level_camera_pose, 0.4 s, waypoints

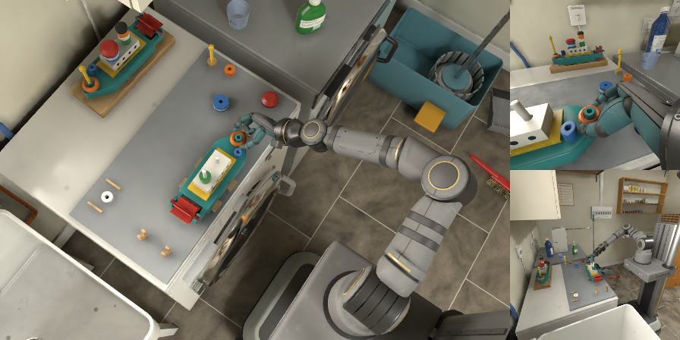R 16 1210 481, -69 66 -30, -37 4 93, 23, tips 13 15 105, 13 63 105, 6 37 58. Base. Camera 1264, 4 95 31, 100 -5 0
R504803370431566470463504593023t500500500i500500500m500500500 B500500500

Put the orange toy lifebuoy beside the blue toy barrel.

R504803370431566470463504593026t500498500i500502500
